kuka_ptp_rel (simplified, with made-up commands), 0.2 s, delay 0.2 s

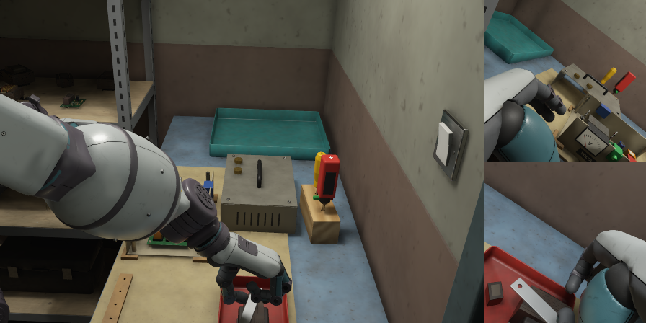R joints 17 98 -46 111 28 -38 95, 483 -654 905, 4 -1 -100, 83 -56 4, 11, tips 24 36 133, 26 81 135, 9 54 92. L joints -11 32 -14 130 54 -32 43, 419 43 937, 7 -92 -39, -100 -7 0, 105, tips 21 5 153, 30 -121 155, 6 -121 154. Torso joints 553. Base. Camera 76 -1203 1549, 50 74 -45, 84 -54 3

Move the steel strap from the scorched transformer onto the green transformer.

R: PTP_REL {A1 -0.03, A2 -0.07, A3 0.05, A4 -0.09, A5 0.07, A6 0.03, A7 -0.11}
R: GRIP(10.8)
L: PTP_REL {A1 0.05, A2 -0.06, A3 -0.02, A4 -0.03, A5 -0.07, A6 -0.06, A7 0.03}
